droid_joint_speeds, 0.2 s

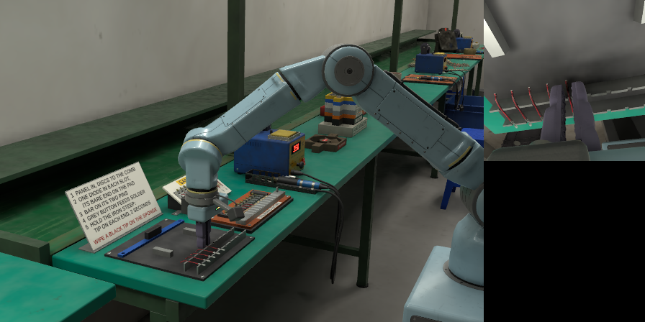R joints -23 46 6 82 -22 61 15, 595 269 27, 0 0 -100, 0 -100 0, 8. Torso joints 378. Base. Camera -7 1282 546, 43 -86 -28, -89 -45 1

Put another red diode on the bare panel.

[0.00, 0.00, -0.01, 0.01, -0.01, 0.00, 0.00, 0.88, 0.000, 0.000, 0.000, 0.00]
